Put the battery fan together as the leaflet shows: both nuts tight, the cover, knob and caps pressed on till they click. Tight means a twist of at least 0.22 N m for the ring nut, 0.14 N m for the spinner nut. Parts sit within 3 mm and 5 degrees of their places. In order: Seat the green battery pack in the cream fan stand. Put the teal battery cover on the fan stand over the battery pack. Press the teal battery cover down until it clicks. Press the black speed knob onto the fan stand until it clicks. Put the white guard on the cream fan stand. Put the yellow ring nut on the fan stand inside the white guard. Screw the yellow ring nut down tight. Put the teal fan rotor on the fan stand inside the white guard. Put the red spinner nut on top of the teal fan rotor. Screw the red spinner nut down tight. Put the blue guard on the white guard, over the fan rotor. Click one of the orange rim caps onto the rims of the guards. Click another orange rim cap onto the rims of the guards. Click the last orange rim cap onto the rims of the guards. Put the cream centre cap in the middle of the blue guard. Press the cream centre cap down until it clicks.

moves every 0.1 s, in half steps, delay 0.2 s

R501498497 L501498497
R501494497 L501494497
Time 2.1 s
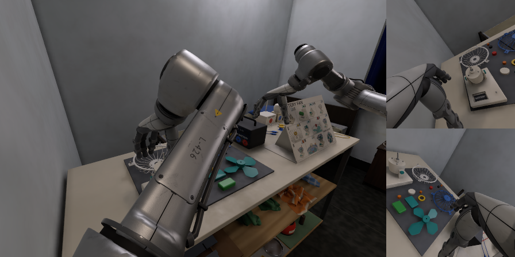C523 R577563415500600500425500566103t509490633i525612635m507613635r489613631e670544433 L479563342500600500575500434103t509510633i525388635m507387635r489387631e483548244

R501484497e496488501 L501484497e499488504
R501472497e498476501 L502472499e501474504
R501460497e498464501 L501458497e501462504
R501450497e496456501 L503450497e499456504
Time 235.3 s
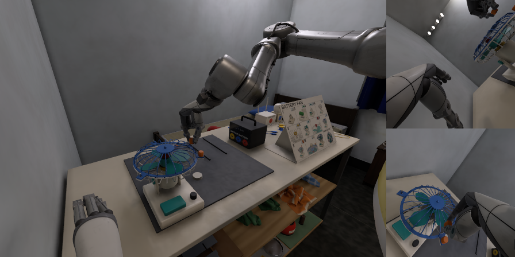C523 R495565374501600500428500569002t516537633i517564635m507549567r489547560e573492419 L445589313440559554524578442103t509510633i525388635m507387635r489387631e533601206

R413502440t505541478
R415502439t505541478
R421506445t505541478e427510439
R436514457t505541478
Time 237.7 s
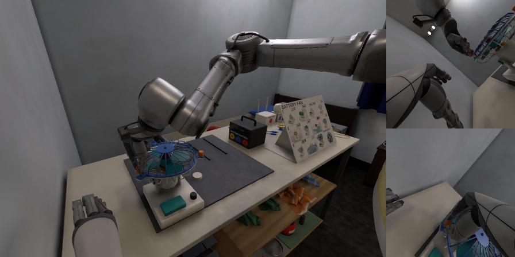C523 R460575350500600500427500569002t516537633i517564635m507549567r489547560e539501396 L445589313440559555524578442103t509510633i525388635m507387635r489387631e533601206

R502510499t505540479
R504508499t505540479
Rt505540479
Rt505540479
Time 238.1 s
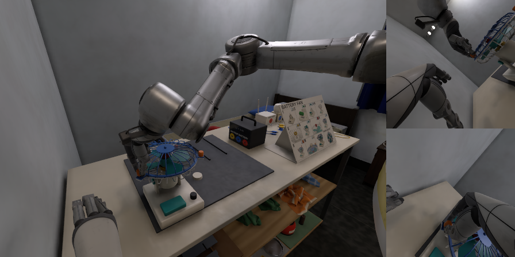C523 R460578350500600500427500569002t517537633i517564635m507549567r489547560e539503396 L445589313440559555524578442103t509510633i525388635m507387635r489387631e533601205

Rt505540479
Rt505540479
R503504501t505540479
R504516501t505540479
R504526501t505540479
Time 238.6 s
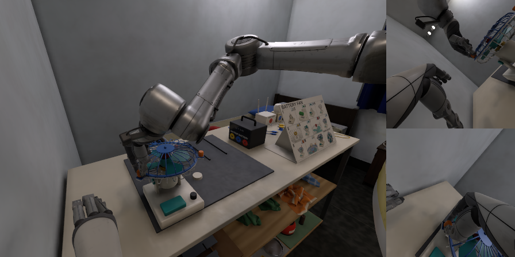C523 R460578350500600500427500569002t517538633i517564635m507549567r489547560e539503396 L445589313440559555524578442103t509510633i525388635m507387635r489387631e533601205

R505532502t505540479e499518498
R507534502t505541477i509457473e499518498
R505528502t505541477e502514499
Rt505541478i509457474
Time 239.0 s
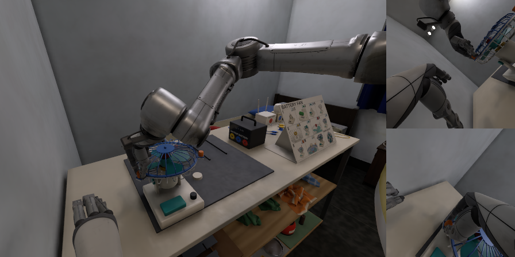C523 R460581350499600501427499569002t517538633i517564635m507549567r489547560e538505395 L445589312440559555524578442103t509510633i525388635m507387635r489387631e533601206

Rt505540478
Rt505540478
R505518502t502522491i504476490
R503510503t500501500i500499500
R503502501t500499500i499501500
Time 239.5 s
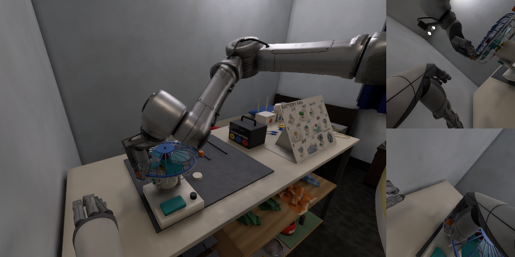C523 R460581350499600501427499568002t517538633i517564635m507549567r489547560e538505395 L445589312440559555524578442103t509510633i525388635m507387635r489387631e533601206

R503496501i499501500
R504494501i500501500
R504494501t500501500i500501500
Rt500497500i500505500m500500501
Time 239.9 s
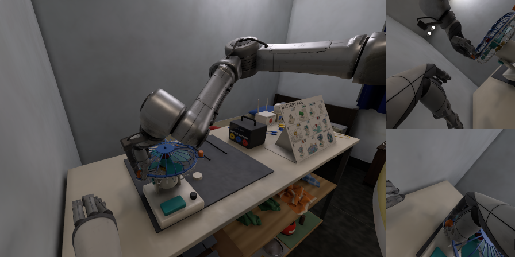C523 R460580350500600500427500569006t516535633i517566635m507549567r489547560e538505395 L445589313441559555524578442103t509510633i525388635m507387635r489387631e533601206

Rt499494500i499506500m500500502r500498505
R502482499t499494500m500498508
R503454501t499497501i499501500m499498509r500499506
R503430509m500498506r500499506e512452511
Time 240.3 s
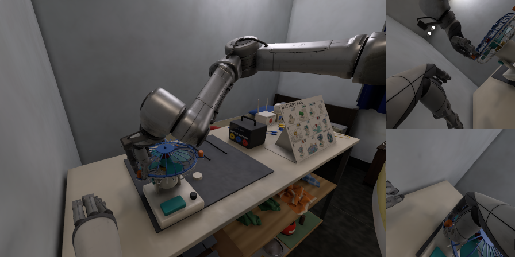C523 R460580351500600500427500569011t516532633i517571635m507549568r489546561e538504395 L445589313440559555524578442103t509510633i525388635m507387635r489387631e533601205

R506420523m500499504r500499505e521442516
R508426542500502500500t500499500i500500501m500500502r500499504
R511446560m500500502
R511472579500504500500m500501502
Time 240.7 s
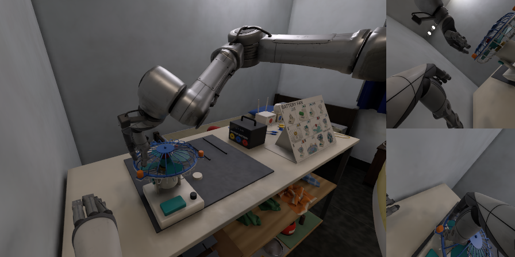C523 R460567353500600500427500569014t515529634i516572635m507546577r489544569e541496397 L445589312440559555524578442103t509510633i525388635m507387635r489387631e533601205

R512496593i500500499
R514512601500504500500e551510543
R515520603e550512540
R515524603500504500500e546516535
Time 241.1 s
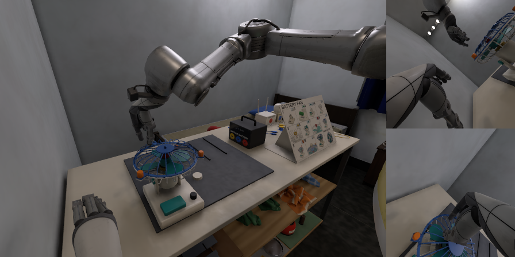C523 R462561369500600500429500570015t515528634i516573636m507546579r489544571e550492405 L445589313441559555524578442103t509510633i525388635m507387635r489387631e533601205

R515526603e545516531
R515526603501504502500
R513526604
R513524604501504502500
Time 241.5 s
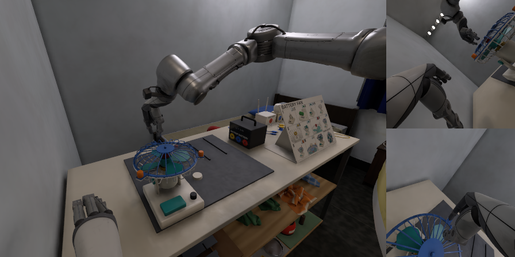C523 R465567393501600500431501572015t515528634i516573635m507547580r489544571e563496414 L445589313440559555524578442103t509510633i525388635m507387635r489387631e533601205

R515524603500504500500e529520517
R514524601e526514514
R514524601501502502500e519516510
R514526601501504502500
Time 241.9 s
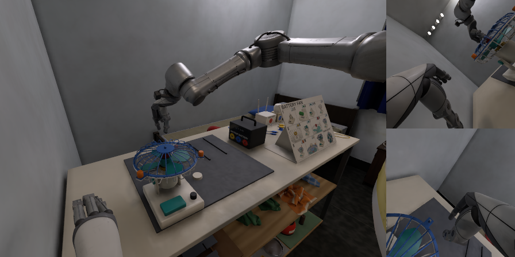C523 R467572413501600499433501574015t515528634i516573635m507547580r489544571e569499418 L445589313440559555524578442103t509510633i525388635m507387635r489387631e533601205

R512526602501504502500
R512524602503504501500
R515526603503504501500
R514530599501504502500e493524498
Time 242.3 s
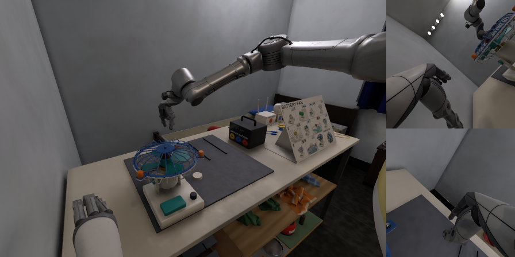C523 R469577435500600499434501575015t515528634i516573635m507547580r489544571e573502420 L445589313440559555524578442103t509510633i525388635m507387635r489387631e533601205

R512542593
R510556581503502501500
R508574565502504499500
R507586549
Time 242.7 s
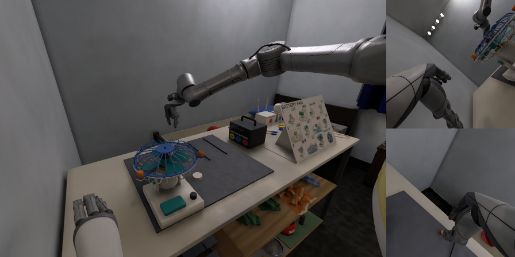C523 R472585457500600499436501577015t515528634i516573635m507547580r489544571e573508420 L445589313440559555524578442103t509510633i525388635m507387635r489387631e533601205

R504594528
R502586512
R500564500e475550473
R501538496e481528481
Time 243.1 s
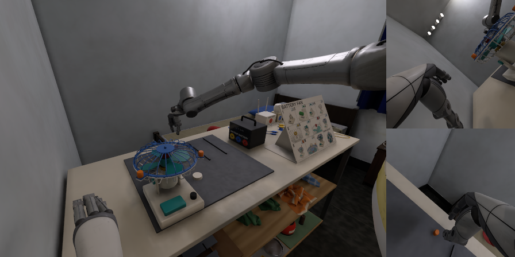C523 R473605469501600499437501578015t515528634i516573635m507547580r489544571e566525415 L445589313440559555524578442103t509510633i525388635m507387635r489387631e533601205

hold
hold
R501498497
hold
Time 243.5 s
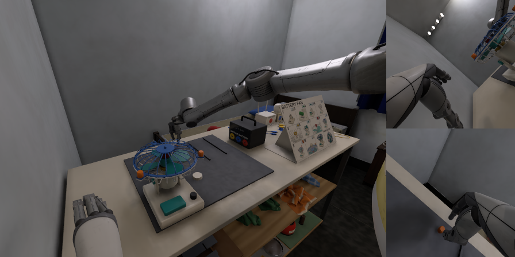C523 R473612469500600499437501578015t515528634i516573635m507547580r489544571e564528413 L445589313440559555524578442103t509510633i525388635m507387635r489387631e533601205

hold
R504514494
R506530494501500502500
R504536494
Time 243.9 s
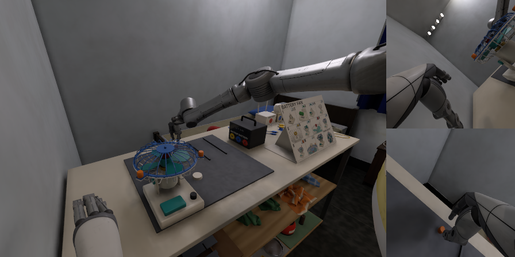C523 R473612469500600500437501578015t515528634i516573635m507547580r489544571e564529413 L445589313440559555524578442103t509510633i525388635m507387635r489387631e533601205

R503530497
R502524495
R503516497t500501500
R501508497t501504500i500497500
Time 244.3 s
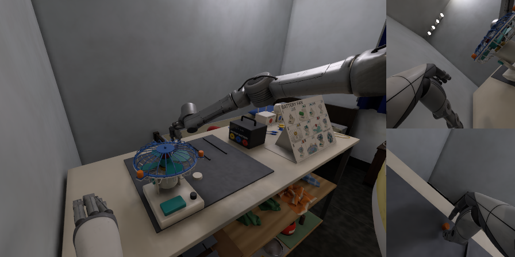C523 R473620469500600500437500578015t515528634i516573635m507547580r489544571e562535410 L445589313440559555524578442103t509510633i525388635m507387635r489387631e533601205

hold
Rt501504500i500497500
Rt500503500i500496500
Rt500503500
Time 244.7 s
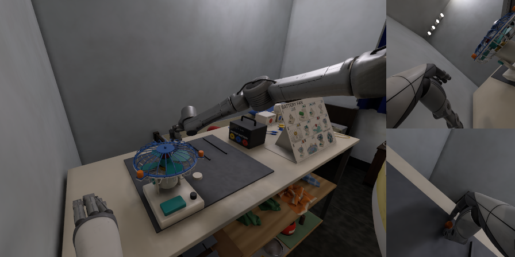C523 R473622468500600500437500578011t515531634i516571635m507547580r489544571e561536409 L445589313440559555524578442103t509510633i525388635m507387635r489387631e533601205

Rt500503500i500496500
Rt500503500i500496500
Rt500503500i500496500
Rt500506498i501493498
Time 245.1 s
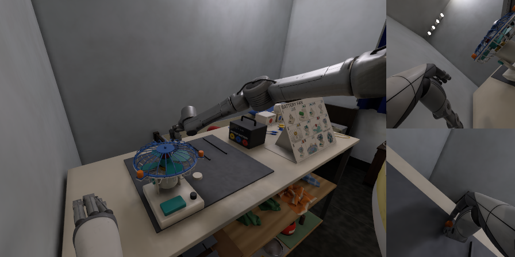C523 R473622469500600500437500578006t516535634i516568635m507547580r489544571e561536409 L445589313440559555524578442103t509510633i525388635m507387635r489387631e533601205

Rt502524491i504476490m500500498r500500497
Rt505539480i508462479m500500496
R503492497t506543476i509459475r500500497
R503468497t506543476i509458475m500500497r500500497
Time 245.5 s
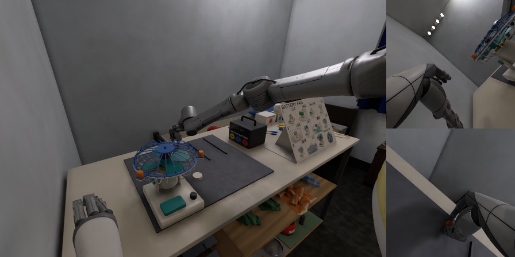C523 R473622469500600500437500578002t516537634i517565635m507547579r489544570e561536409 L445589313440559555524578442103t509510633i525388635m507387635r489387631e533601205

R502440495t505542476i509458474m500500497r500500497
R502414487500494500500t505541477m500500497r500500497e527436533
R500404475500488500500t505540477m500500497r500501497e527424533
R495408462500480500500t505540478i509456473m500500497r500501497
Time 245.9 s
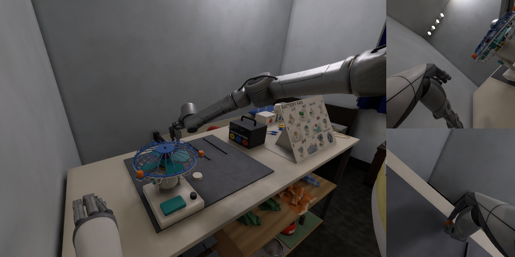C523 R473616468500600500437500578001t517539633i517566635m507547575r489544566e564532412 L445589313440559555524578442103t509510633i525388635m507387635r489387631e533601205

R490422448498472501500t505540478m500500497r500501497
R486438431497464499500t505540478m500500497r500501497
R483450417499456498500t505540478m500501497
R483458409500450500500t505540478r500501499e506456506
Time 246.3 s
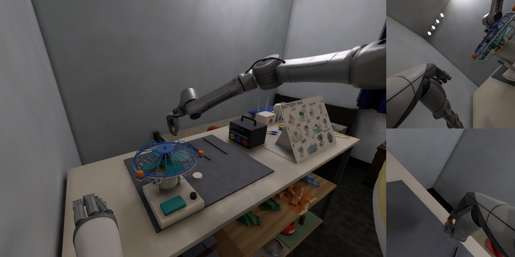C523 R472598461499600501427499568001t517540633i517566635m507547571r489545562e572517419 L445589313440559555524578442103t509510633i525388635m507387635r489387631e533601205

R481460405498448501500t505540478e499458503
R480460401497446499500t505540478
R480460401497446499500t505540478
R480460401498446501500t505540478
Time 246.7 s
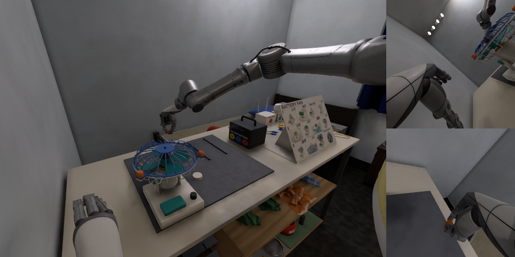C523 R468589443499600501408499540001t517540633i517566635m507548568r489546560e575508421 L445589313440559555524578442103t509510633i525388635m507387635r489387631e533601205

R480460401498446501500t505540478
R481460403500448500500t505540478
R479460405499450498500t505540478
R483466417497456499500t505540478e471490485
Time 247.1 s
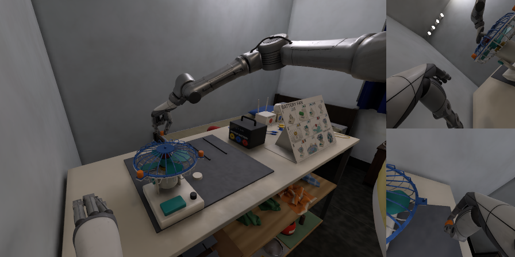C523 R463580420499600501400499497001t517540633i517566635m507548568r489546560e571499419 L445589313440559555524578442103t509510633i525388635m507387635r489387631e533601206

R487474433498464501500t505539478
R490486455498476501500t505539478
R495500474499486498500t505539478
R500504489t505540478
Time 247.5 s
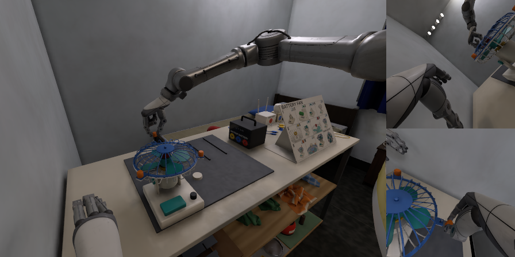C523 R460574406499600501405499470001t517540633i517566635m507548568r489546560e568497417 L445589313440559555524578442103t509510633i525388635m507387635r489387631e533601205

R502500495498498501500t505539478
Rt505539478
Rt505539478
Rt505539478
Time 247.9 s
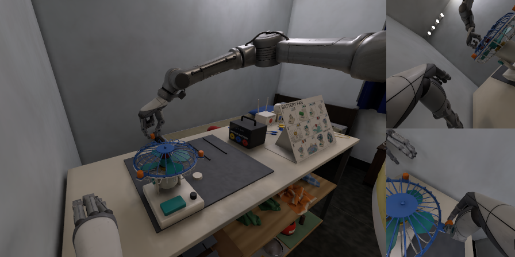C523 R459574402500600500407500464001t517540633i517566635m507548568r489546560e566499417 L445589313440559555524578442103t509510633i525388635m507387635r489387631e533601205

Rt505539478
Rt505539478
R501498497t505539478
Rt505539479
Rt505539479
Rt505539479
Rt505539479
R502500499t505539479
R504504501502500499500t505539479
R507508502t505539479
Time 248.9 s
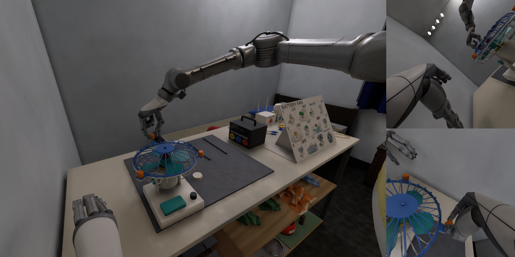C523 R459574402500600499407500464001t517540633i517566635m507548568r489546560e566499417 L445589313440559555524578442103t509510633i525388635m507387635r489387631e533601205

R504508501t505539479
R504510499t505539479
R503510497t505539479
R504508499t505539479
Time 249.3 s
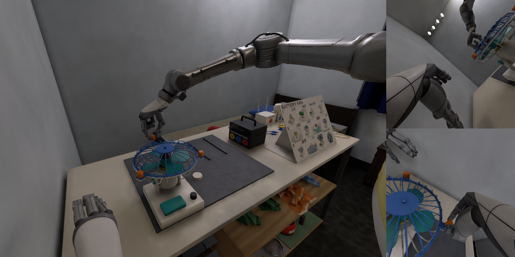C523 R459576403500600500407500464001t517540633i517566635m507548568r489546560e566500417 L445589313440559555524578442103t509510633i525388635m507387635r489387631e533601205

R502504499t505539479
Rt504539479
Rt504539479
Rt504539479
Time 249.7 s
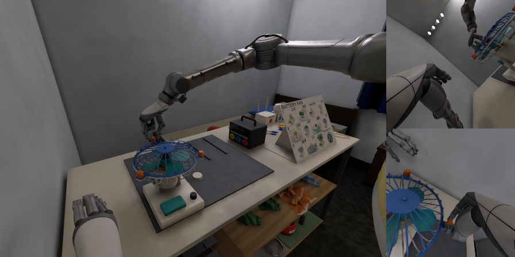C523 R459578403500600500407500464001t517540633i517566635m507548568r489546560e566501417 L445589313440559555524578442103t509510633i525388635m507387635r489387631e533601205

R503504497t504539479
R503516497t504539479
R505524496t504539479
R506528494t504539479
R506532494t504539479
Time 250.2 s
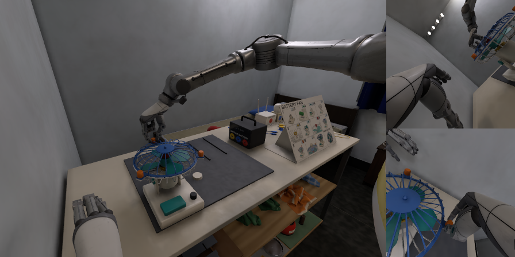C523 R459579403500600500407500464001t517539633i517566635m507548568r489546560e566502417 L445589313440559555524578442103t509510633i525388635m507387635r489387631e533601205

Rt505540477i509457475e492510496
Rt505537478
Rt505537478
Rt505537479
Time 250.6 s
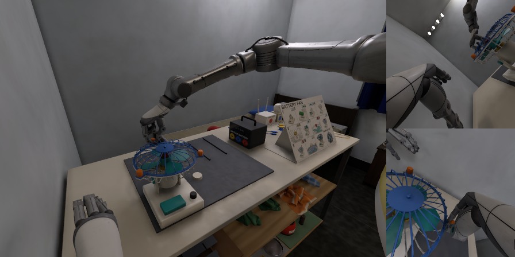C523 R460581402499600500407499464000t518543632i518563634m508548568r489546560e566502417 L445589312440559555524578442103t509510633i525388635m507387635r489387631e533600206

Rt505537479
Rt505537479
Rt505537479
R502518499t503525488i505472487
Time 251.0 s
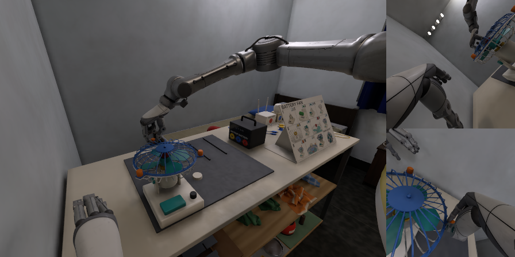C523 R460581402499600500407499464000t518543632i518563634m508548568r489546560e566502417 L445589313440559555524578442103t509510633i525388635m507387635r489387631e533600206

R501506502t500506498i501493498
R499496504t500499500i500501500
R500496506
R501496504i499502500
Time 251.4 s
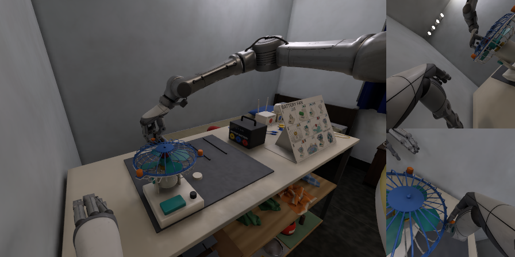C523 R460581402499600500407499463000t517543632i518562634m508548568r489546560e566502417 L445589313440559555524578442103t509510633i525388635m507387635r489387631e533601206

Rt500500499i500502500
R503490501t500498500i500504500
R504462501500502500500t498490501i499508501m500500503r500499504
R511440500500506500500t498489502i499508501m500499506r500498505
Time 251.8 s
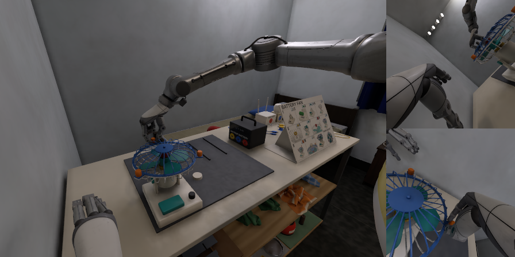C523 R459580402500600500407500464000t517541632i518565634m508548568r489546560e566502417 L445589313440559555524578442103t509510633i525388635m507387635r489387631e533600206

R523438500500510500500t498488502i499509501m499500506r500499506
R537450502500518500500t498490501i499509500m499500507r500499506e537450510
R554472504500528500500t498490500i499510500m500500506r500499505
R572494504500536500500t499490500i500510500m500500502
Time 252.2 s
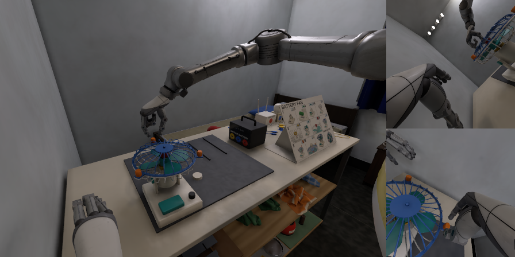C523 R461571403500600500405500468015t515529634i517575635m507547573r489544566e569496418 L445589313440559555524578442103t509510633i525388635m507387635r489387631e533600205

R591508506499546498500m500500502
R604516506499554498500i500502500r500500501
R608518506498556501500i500499500m500500502
R603518504499554503500
